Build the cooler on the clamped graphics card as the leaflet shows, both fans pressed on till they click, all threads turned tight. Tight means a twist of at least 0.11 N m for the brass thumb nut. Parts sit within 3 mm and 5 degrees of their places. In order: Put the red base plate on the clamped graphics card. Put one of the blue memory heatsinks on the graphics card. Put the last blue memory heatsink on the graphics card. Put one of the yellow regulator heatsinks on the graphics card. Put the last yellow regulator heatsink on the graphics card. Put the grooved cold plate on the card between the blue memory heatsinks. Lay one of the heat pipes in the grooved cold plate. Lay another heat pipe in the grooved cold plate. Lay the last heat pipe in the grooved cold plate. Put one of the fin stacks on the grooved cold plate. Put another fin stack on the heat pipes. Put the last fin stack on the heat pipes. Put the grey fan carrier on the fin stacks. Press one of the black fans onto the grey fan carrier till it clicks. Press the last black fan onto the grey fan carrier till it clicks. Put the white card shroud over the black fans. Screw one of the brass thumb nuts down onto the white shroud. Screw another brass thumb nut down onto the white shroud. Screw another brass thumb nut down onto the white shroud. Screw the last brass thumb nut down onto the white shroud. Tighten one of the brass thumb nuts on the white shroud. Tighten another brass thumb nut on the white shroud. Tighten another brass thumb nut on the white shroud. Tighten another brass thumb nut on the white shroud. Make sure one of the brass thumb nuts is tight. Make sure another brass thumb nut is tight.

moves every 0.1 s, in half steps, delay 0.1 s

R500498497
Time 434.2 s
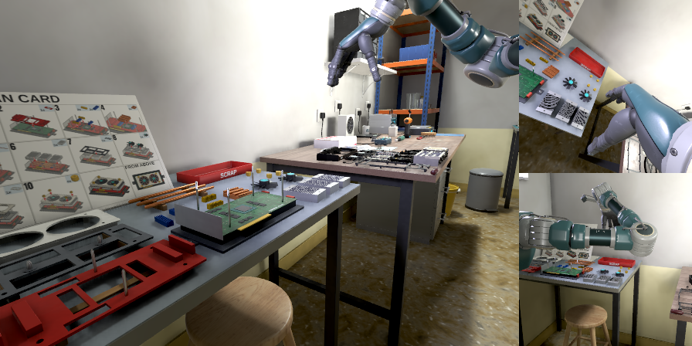C512 R559481433500600500425499567096t515488623i521606624m504606625r487607622l472604602e647474436

hold
Ri501500500r500489501l500498501
Ri502500500m501500500r500458494l502476507
Ri502500500m502500500r502437467l506446496
Rm502500500r503450448l507439468
Rl505462455
Rl501489465
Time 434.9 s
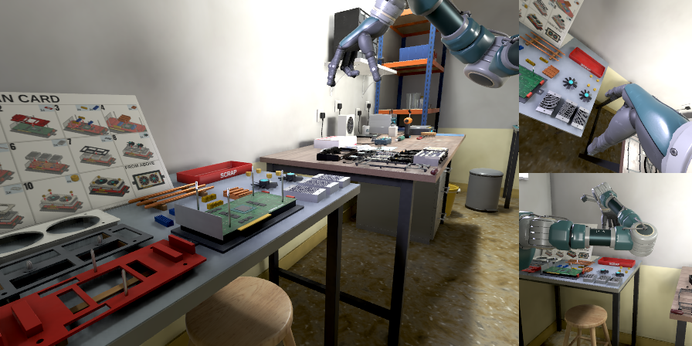C512 R559481434500600500425499567096t515488623i523605624m506606625r490540580l478541586e647474436

Rl500500486
Ri500498501r500501495l500502494
R494502490500496500500t500502500i500496501m500499500
R483508480500492500500t500512503i500492502m500494501r500500496l501501497
R466516464500484500500t500502501i501499500m500497500r500500499l500500499
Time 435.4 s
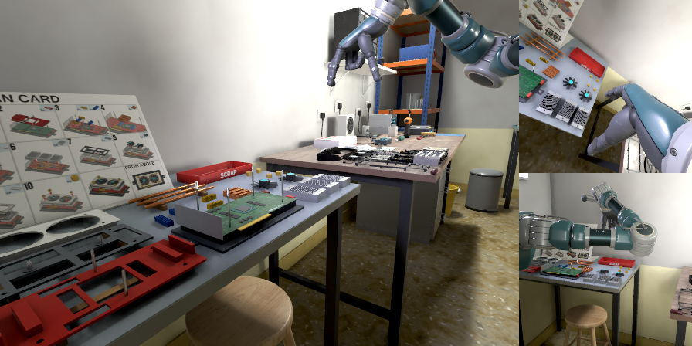C512 R559481433499600500424499565096t515489623i523602625m506606625r490540567l479539560e646474436

R448522447500476500500
R436528433500468500500t500496499
R427534426500464500500
R424536423500464500500
R423534421501462502500
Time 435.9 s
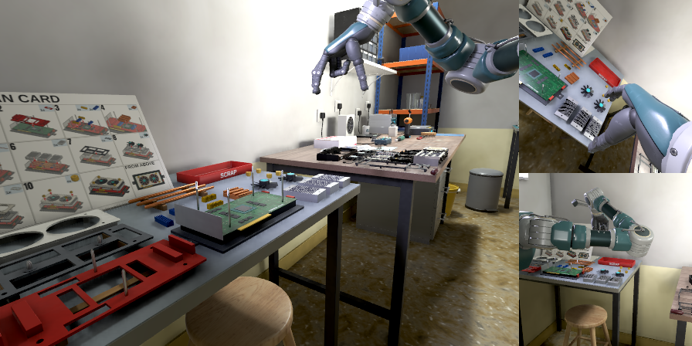C512 R544488419500600500411500546096t515491624i524602625m506603625r490540566l478539559e631479438

R423534421501462502500
R423536421500462500500
R423536421500464500500e421520489
R423536421500464500500
R423534421501462502500
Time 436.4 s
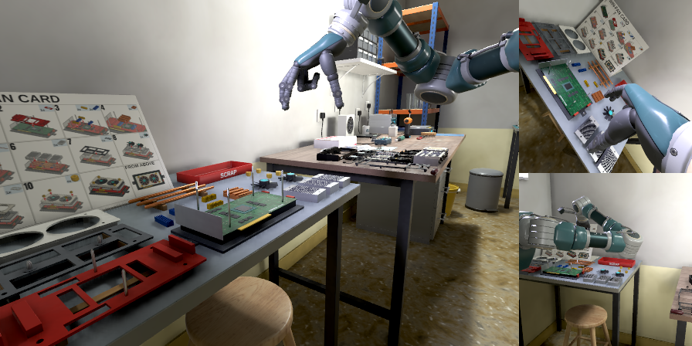C512 R525497400500600501401500515096t515491624i524602625m506603625r490540566l478539559e610485436

R423534421498462501500
R424534423498462501500
R424536423498462501500
R424536423501462502500
R423536421501464502500
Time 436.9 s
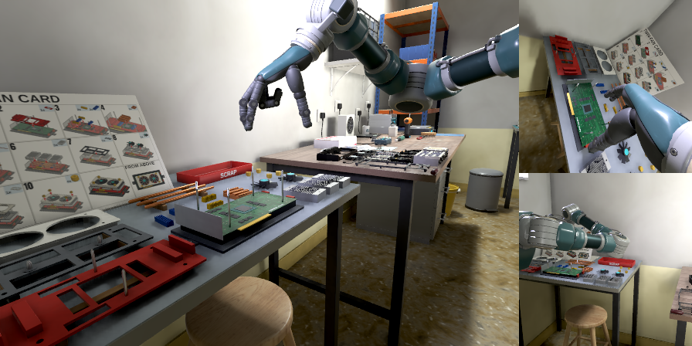C512 R506506381500600500402500482096t515491624i524602625m506603625r490540566l478539559e590490428

R423534421501464502500
R424536423498462501500
R424534423498462501500
R424536423498462501500
R425534420500464500500e428500433
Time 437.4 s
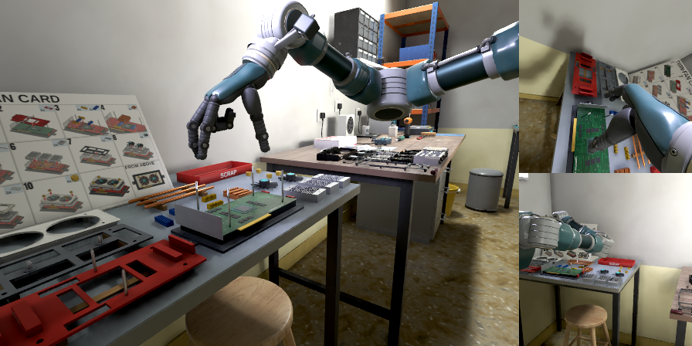C512 R486515362500600500413500451096t515491624i524602625m506603625r490540566l478539559e570493414

R426536421500464500500e430492429
R427542423501462502500e432476429
R431552430500462503500e435466429
R443562444500466503500e448472434
R460568461498470501500e459482441
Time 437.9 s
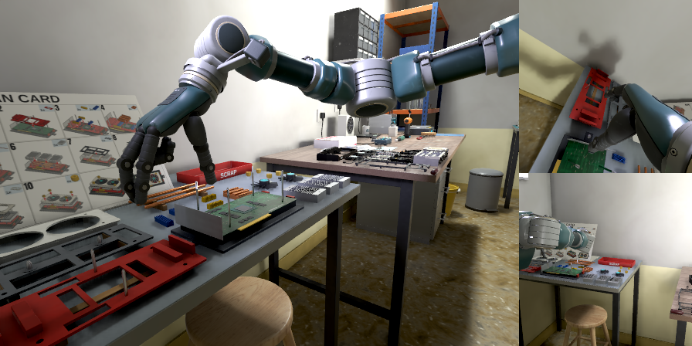C512 R468526343500600501433501426096t515491624i524602625m506603625r490540566l478539559e554488396

R477562477498476501500e473498454
R489544491500484503500e486504472
R500526497500490503500e495506488
Re497502497
R503502500500500500500
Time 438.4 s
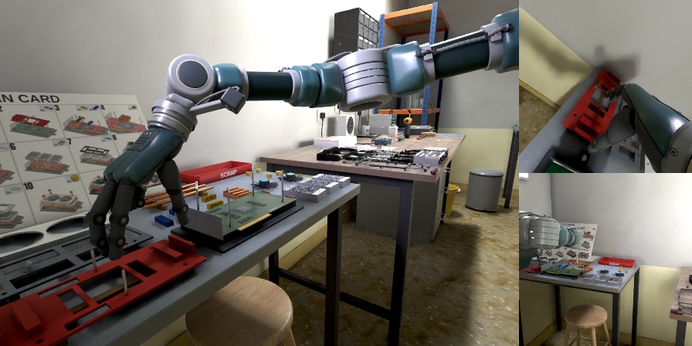C512 R463538339499600500446500416096t515491624i524602625m506603625r490540566l478539559e551487390

hold
hold
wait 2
R503498497
hold
hold
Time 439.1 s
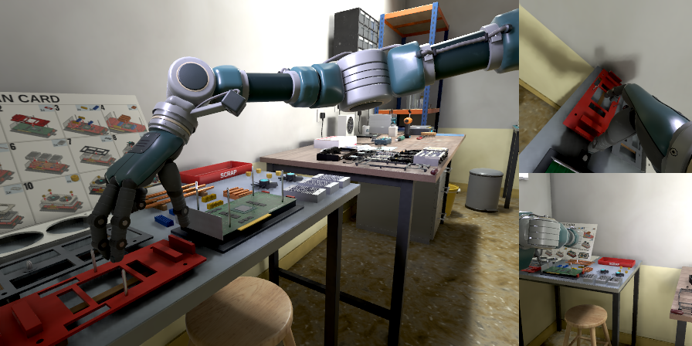C512 R463538339500600500445500416096t515491624i524602625m506603625r490540566l478539559e551487390

hold
R504508499
R507520499
R507532499
R504538499
R502534499502500499500
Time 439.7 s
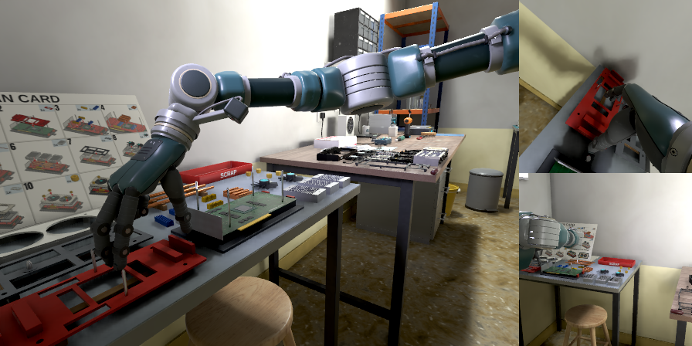C512 R464542339500600500445500416096t515491624i524602625m506603625r490540566l478539559e551491390

R502524499
R502512499
hold
hold
Rt500504500i500496500m500497500
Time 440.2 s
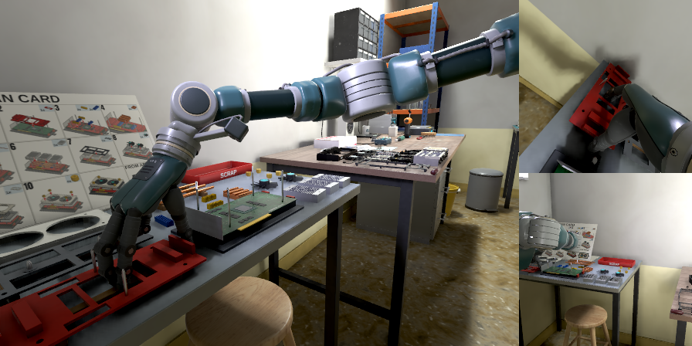C512 R464547339500600501445501416096t515491624i524602625m506603625r490540566l478539559e551492388

Rt500510500i500490500m500492500
Rt500513500i500487500m500488500
Rt500505500i500495500m500488500
Rt500500501i499500500m500495500
Rt500504500i500497500m501500500
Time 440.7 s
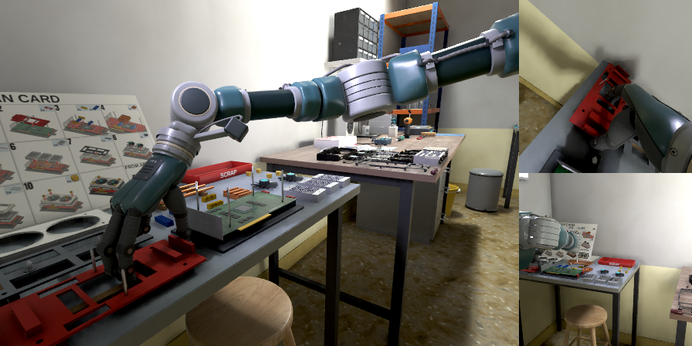C512 R464547339500600501445501416080t515497624i524594625m506592625r490540566l478539559e551492388

Rt500514501i500494501m500498500r500500499l501500499
Rt500522500i500490501m500493500r500500497l501500497
R502496499t501525500i499487501m499490500
R503482497m500489499r500500497l501500497
R504460499r500500497l501500498
R505430503r500500497l500500498
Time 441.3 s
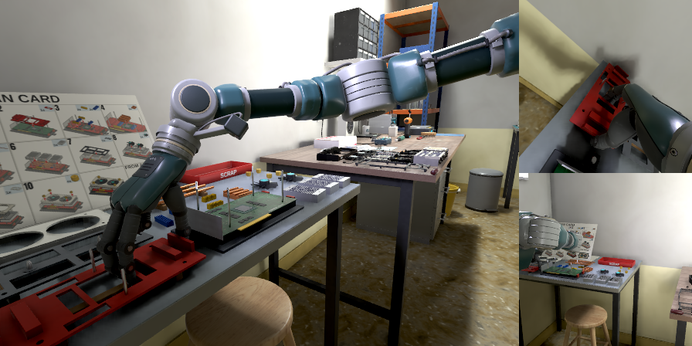C512 R464544339500600501445501416077t515501624i524593625m507592625r490540562l479539556e551491389

R511408512r500500497l500500498e502444530
R524404537e515432553
R543418564m499490499r500501497l500501498e532444573
R557444586e553472584
R563464593e562492584
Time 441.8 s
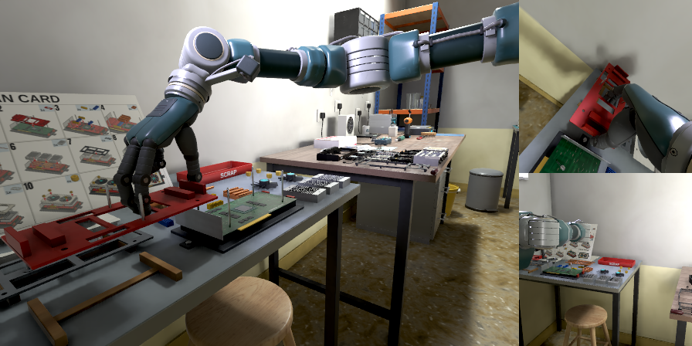C512 R471524350500600501445501416077t515501624i524593625m506592625r491540558l479540553e557478404

R564480598r499501499l500501499e566496578
R567484598e569496573
R566484599e572510564
R564484598r500501499l500501499e570514556
R564488598e573512550
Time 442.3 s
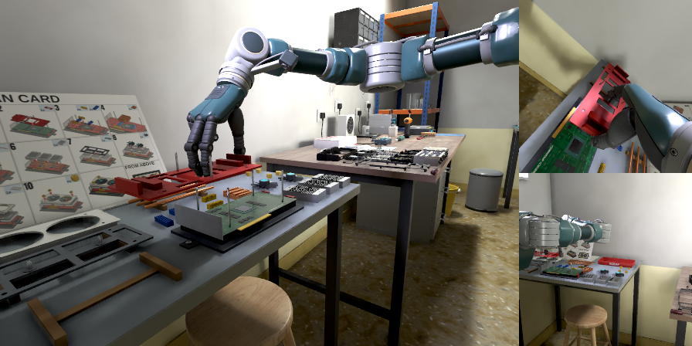C512 R488520375500600501445501416077t515501624i524593625m506592625r490541557l478541552e575479422

R565490595e572502546
R559502586
R548518573
R530528546
R514528522
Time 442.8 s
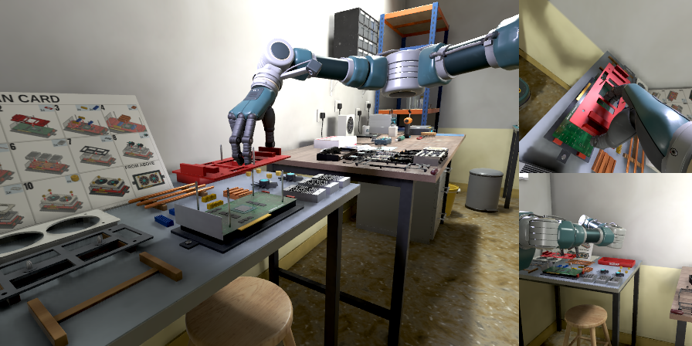C512 R501522396500600501445501416077t515501624i524593625m506592625r490542556l478542551e591481430

R504518505
hold
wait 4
R500498494
hold
R499498496
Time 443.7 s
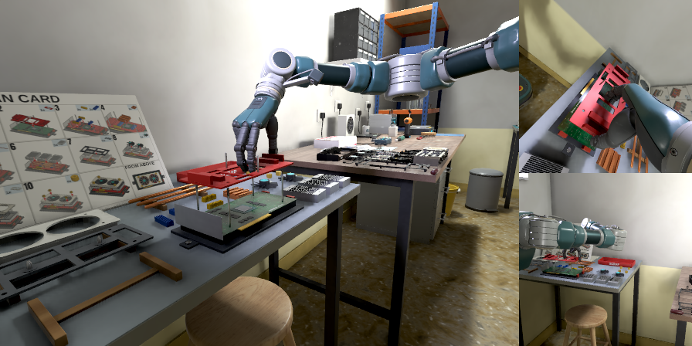C512 R501525396500600501445501416077t515501624i524593625m506592625r490542556l478542551e591483430

hold
hold
hold
R502500499498500501500
R503504500497502503500
R501508502
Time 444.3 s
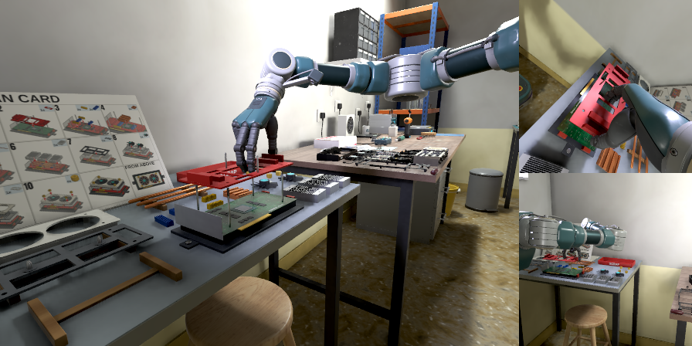C512 R501525397500600500445500416077t515501624i524593625m506592625r490542556l478542551e592483430

R500510500497502503500
R500510497
R500510497
R500510497
R500510497
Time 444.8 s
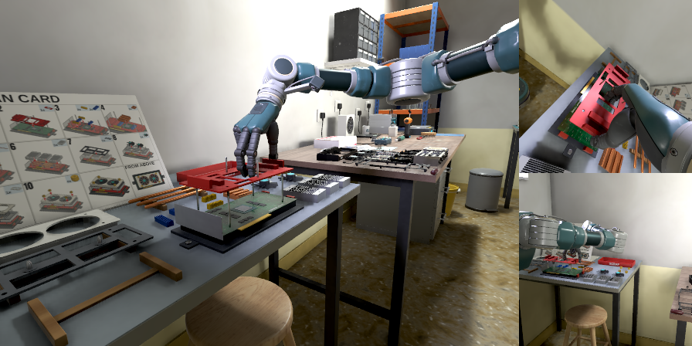C512 R501528397499600499444499417077t515501624i524593625m506592625r490542556l478542551e592485430

R500510497
R500510497
R500510497
R500510497
R500510497
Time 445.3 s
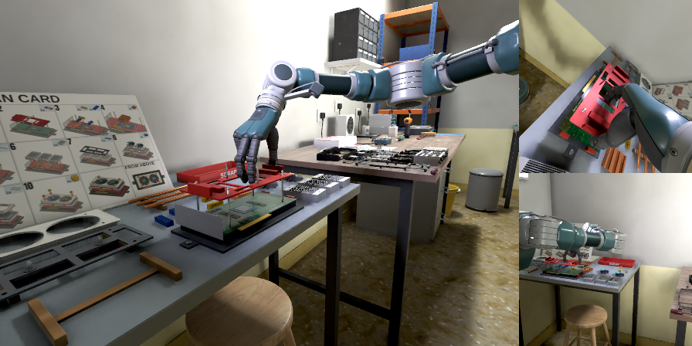C512 R501531397499600499444499417077t515501624i524593625m506592625r490542556l478542551e592487430

R500510497
R500510497
R500510497e497498500
R502510496e497500500
R500508497
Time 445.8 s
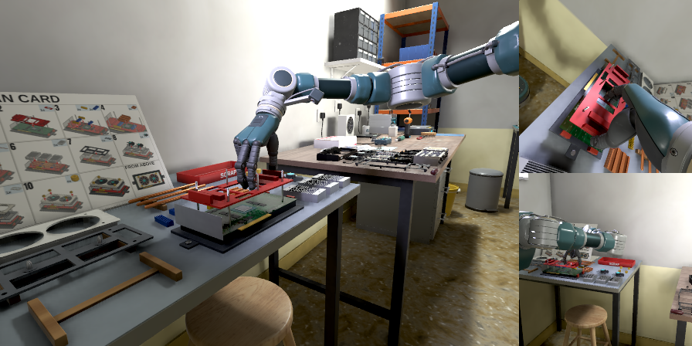C512 R501534397499600499444499417077t515501624i524593625m506592625r490542556l478542551e592487430

R502510496
R500510497
R500510497
R500510497
R500510497
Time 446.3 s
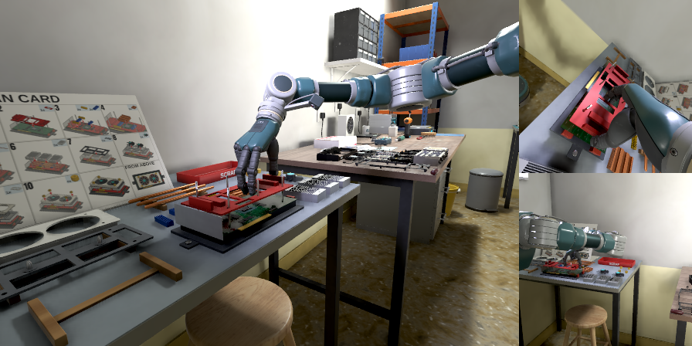C512 R501537397499600499444499417077t515501624i524593625m506592625r490542556l478542551e593489430

R500510497
R500510497
R500510497
R500510497
R500510497
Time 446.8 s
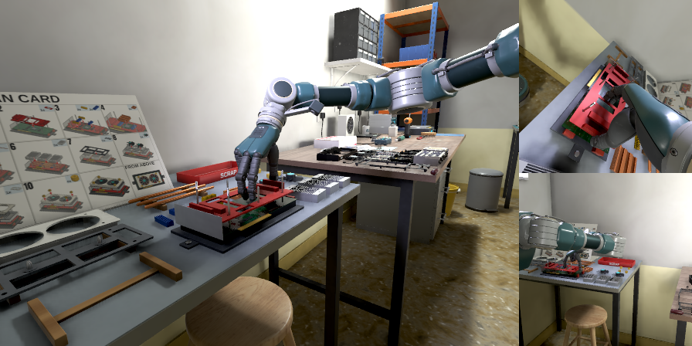C512 R501540397499600499444499417077t515501624i524593625m506592625r490542556l478542551e593491429

R500510497
R500510497
R500510497
R500510497
R500498497
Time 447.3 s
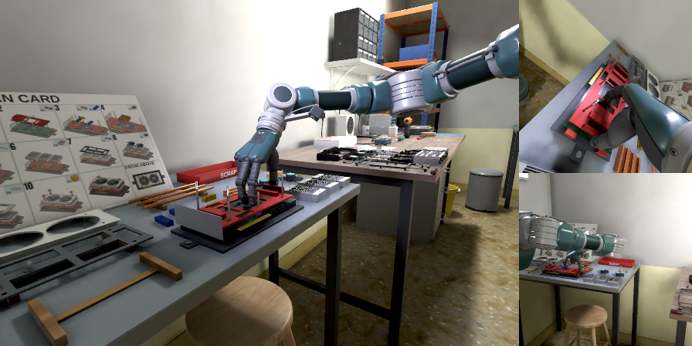C512 R501543397498600499444498417077t515500624i524593625m506592625r490542556l478542551e593492429

hold
hold
hold
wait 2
Rt500518500i500491500m500493500r500501500
Rt500506500i500497500m500498500
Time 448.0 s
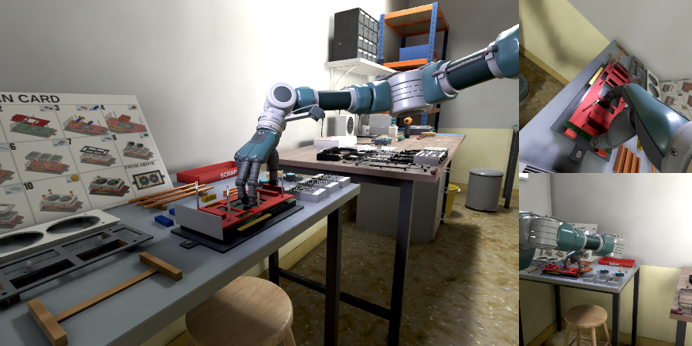C512 R501542397499600499444498417077t515500624i524593625m506592625r490542556l478542551e593492429

Rt500499500i500501500m500501500r500499500
Rt500499500i500501500m500501500r500499500
Rt500499500i500502500m500502500
Rt500498500i500503500m500503500
Rt500495500i500506500m500507500r500500501l500499501
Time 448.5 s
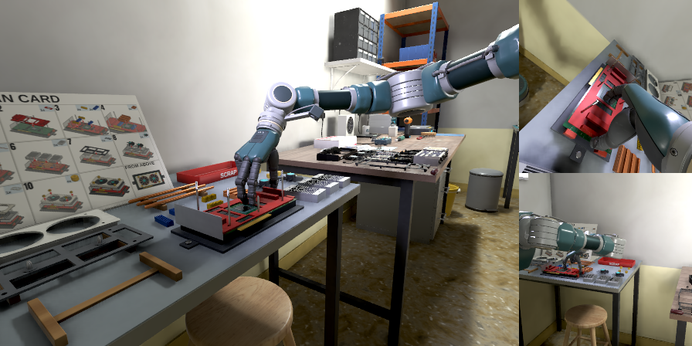C512 R501542397498600499444498417082t515498624i524595625m506594625r490542556l478542551e593492429

Rr500498503
Rr500499506l501498505
Rl501499503
R500498497r500500503l501499506
R500484497r500500502
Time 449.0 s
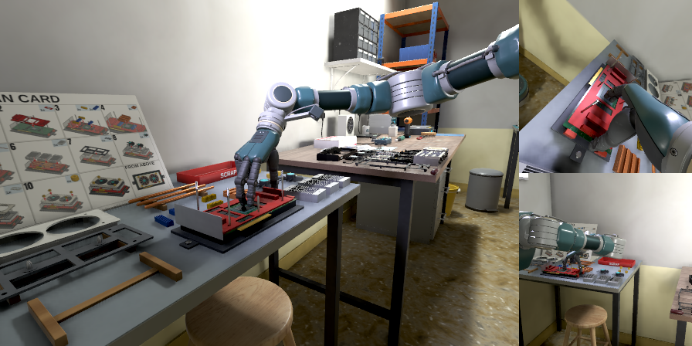C512 R501542397499600499444498417092t515493624i524600625m506600625r490540562l479540556e593492429

R500470497t500501500r500500502l500499504
R500462497r500500502
R502468499r500500502l500500501
R502480499r500500502
hold
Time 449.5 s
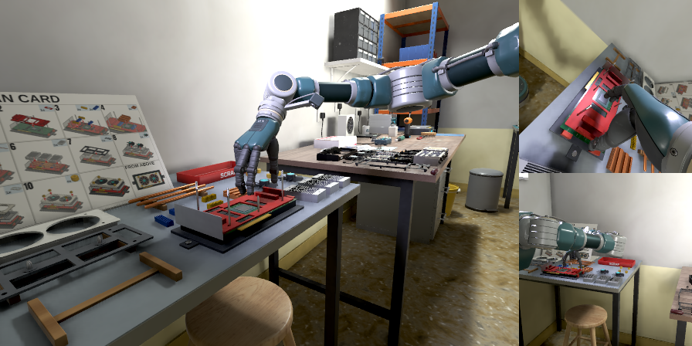C512 R501535397498600499444498417091t515494624i524600625m506600625r490540565l479539560e593489430

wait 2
Ri499500500m500499500
Rt500498500i497501500m499485499
Rt500496500i494504500m499462486
Rt500495499i493505499m500450463
Rt500496499i494504499m501464456
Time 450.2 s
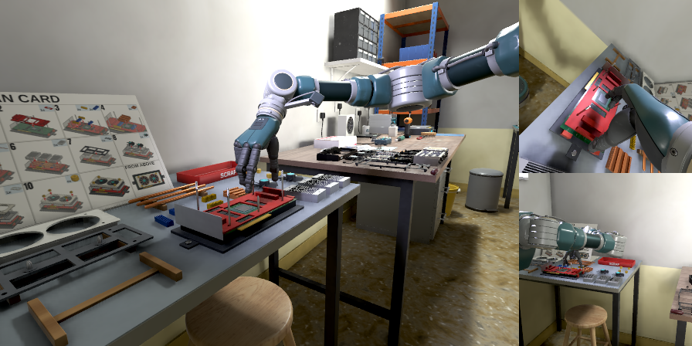C512 R501535397499600499444498417077t515490624i518604624m505560609r490540566l479539560e593489430

Rm501483470
Rm501496489
Rm500498493
hold
R499498496t500508501i500497501
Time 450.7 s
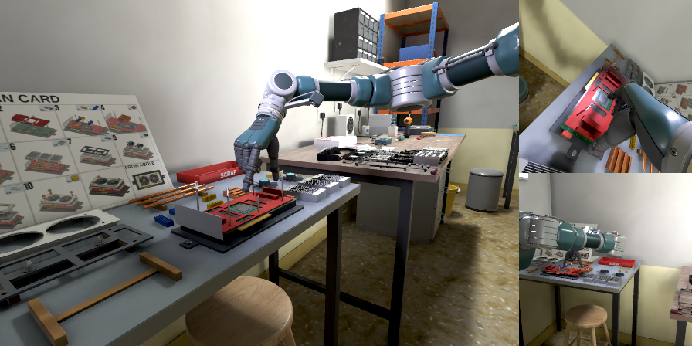C512 R501535397499600499444498417071t515488623i515604624m506544575r490540566l479539560e593489430

R497492497502506499500t500514501i500491501
R493484495502512499500t500515501i500488501
R482480492500522500500t500513500i500488500
R471480488500530500500t500506500i500490500
R460484485500538500500t500505500i500496500
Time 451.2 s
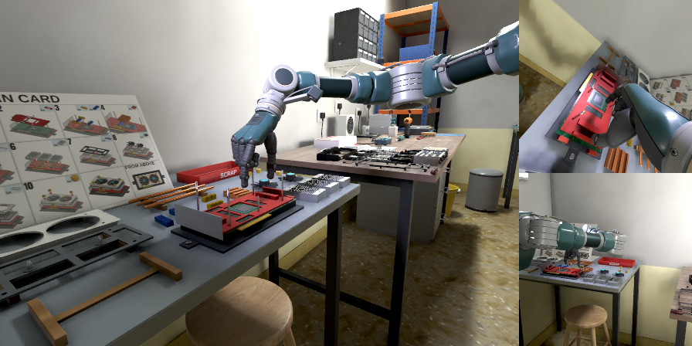C512 R498532396499600499434499425044t515507624i515588626m506543574r490540566l479539560e592487430

R456488483500540500500t500502500i500501500e479482494
R454494481500540500500t500508500i500496500m500500499r500500499l500500499e475480493
R456496483502540499500t500501500i500498500m501500500r499500500l501500500
R454498481502542499500t500505500i500495500
R454498481501542502500t500497500i500499500m500500501
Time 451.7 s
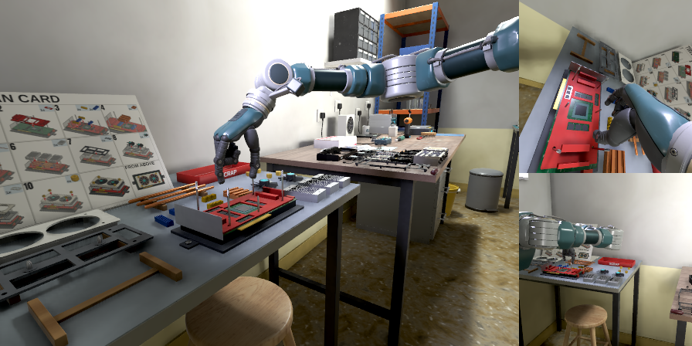C512 R486531392500600499412500452037t515512624i515584626m507543574r490540566l479539560e585482428

R454498481501542502500
R454498481501540502500i500501500r501500500
R453500483500542500500
R454500481500542500500
R454500481502542499500
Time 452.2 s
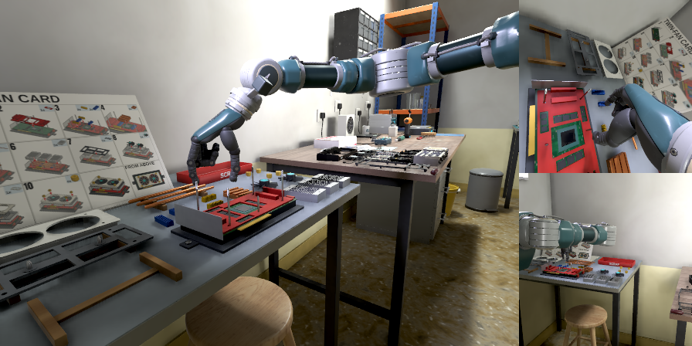C512 R475531388499600499401499486039t515509624i515584626m506543575r490540566l479539560e576480422

R454498481503540500500
R454500481501540502500e453490461
R456502483501542502500
R456506483500542500500
R456510483502542499500
